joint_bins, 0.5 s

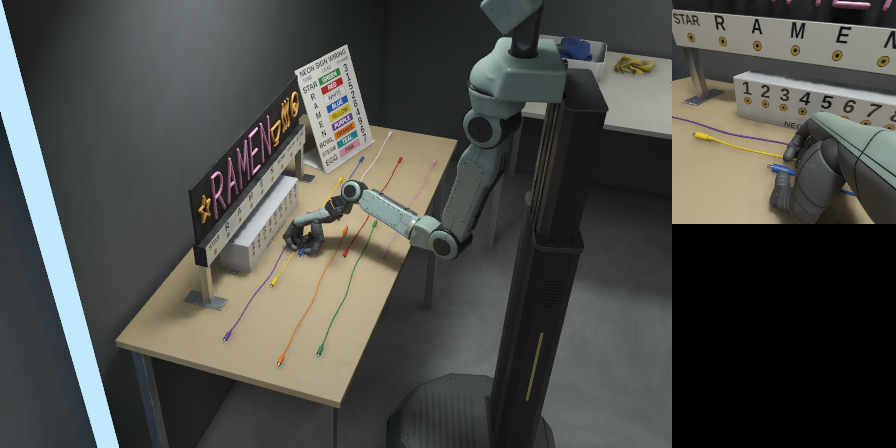R joints 33 5 94 35 -67 -10, 593 -149 850, 19 45 -87, 95 -32 4, 8, tips 22 37 129, 24 76 131, 8 52 90, -13 48 79. Torso joints 705. Base. Camera 324 1687 2305, 7 -81 -59, -100 -9 0

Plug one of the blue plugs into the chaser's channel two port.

128 128 129 128 128 128 3 129 131 128 129 122 127 128 128 128 128 128 129 128 128 128 128
